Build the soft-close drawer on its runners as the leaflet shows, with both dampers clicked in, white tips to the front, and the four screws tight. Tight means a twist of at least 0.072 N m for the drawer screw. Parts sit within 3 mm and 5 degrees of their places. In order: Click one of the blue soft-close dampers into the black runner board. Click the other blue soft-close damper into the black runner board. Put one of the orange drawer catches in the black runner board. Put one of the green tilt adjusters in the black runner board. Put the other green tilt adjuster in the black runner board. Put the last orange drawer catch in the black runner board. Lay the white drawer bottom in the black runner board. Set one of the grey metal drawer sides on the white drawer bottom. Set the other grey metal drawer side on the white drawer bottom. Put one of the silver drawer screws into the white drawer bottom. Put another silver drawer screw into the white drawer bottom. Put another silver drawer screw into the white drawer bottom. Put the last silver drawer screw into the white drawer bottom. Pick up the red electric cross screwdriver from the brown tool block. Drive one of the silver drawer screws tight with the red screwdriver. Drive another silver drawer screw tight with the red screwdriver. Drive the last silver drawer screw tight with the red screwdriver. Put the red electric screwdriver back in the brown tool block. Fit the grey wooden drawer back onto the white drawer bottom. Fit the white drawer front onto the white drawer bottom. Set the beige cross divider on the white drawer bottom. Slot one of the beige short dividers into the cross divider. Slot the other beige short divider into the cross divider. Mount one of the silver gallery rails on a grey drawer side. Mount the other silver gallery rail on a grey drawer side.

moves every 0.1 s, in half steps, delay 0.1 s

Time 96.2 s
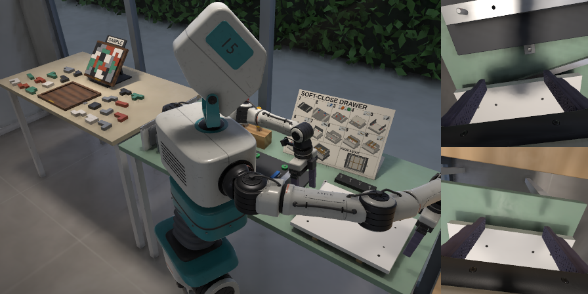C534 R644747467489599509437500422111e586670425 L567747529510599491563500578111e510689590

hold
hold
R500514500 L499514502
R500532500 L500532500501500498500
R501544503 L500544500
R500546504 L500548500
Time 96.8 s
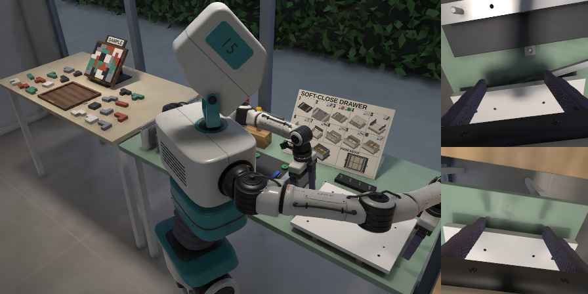C534 R644751467489599509437500422111e586671425 L567751529511599491563500578111e509690590

R494538506 L505540496
R490526508 L510526492
R487514511 L513512489
R484504511 L513504489
R485500510 L514500488
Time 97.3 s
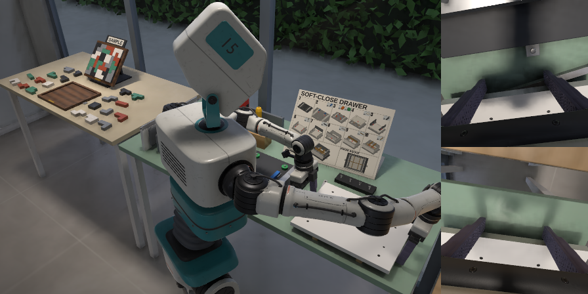C534 R642759469489599509437500422111e586675426 L569759527511599492563500578110e509695587

R482500515 L518498485
R482500519
L516496484
hold
hold
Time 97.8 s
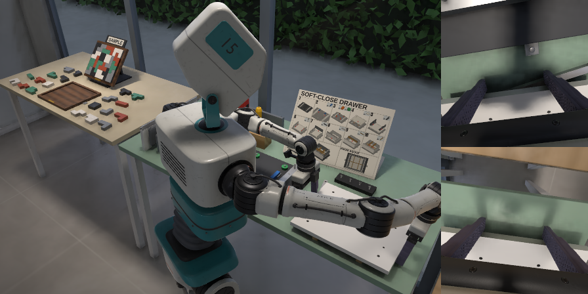C534 R641759468492599507436500423110e586674424 L570759527509599493564500577110e511694585

R483486520 L516484484
R482470522 L516468484
R480450526 L513444487e506474506
R473436530 L505430491e504466514
R457432545 L490426508
R440436562 L474428524
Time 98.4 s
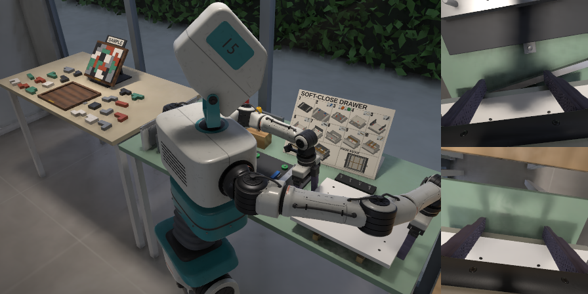C534 R641751469492599507436500423110e585670422 L569751528508599494564500577110e511690587

R426450577 L459444541
R417466586 L450464549
R412482590 L444480551
R410490589 L443486553
R409490591e506488525 L445490554
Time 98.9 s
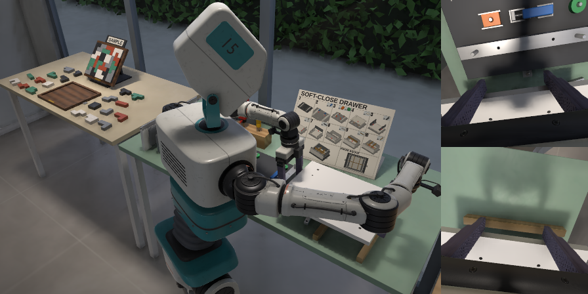C534 R626741484492599506437500423110e585666421 L554741543509599493563500577110e499687603

R409490591 L445490554
R409492591 L443490553e414490551
R409492588 L443490553
R409490588 L445490554
R409492588 L445490554
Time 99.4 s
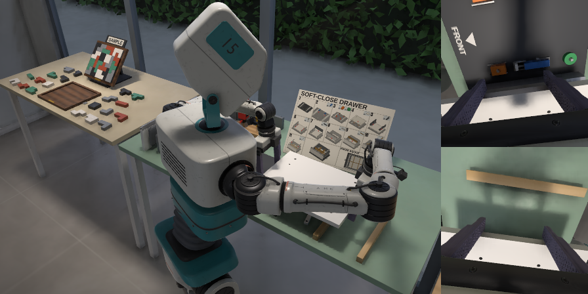C534 R607741503492599506437500422110e586664428 L535741561509599493563500578110e475686617

R410492589 L444490555
R409490588 L444490555
R409490588506500506500 L445490554
R409490588 L443492553
R409492588 L445492554
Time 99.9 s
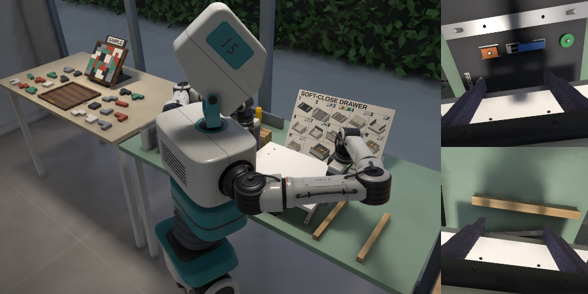C534 R588740521492599506437499422111e588663443 L515741580508599493563500578110e446681623

R407492587 L445492554
R408492585 L445494554
R411496584 L447498550
R418502577 L456502544497500494500
R429506565 L467508532
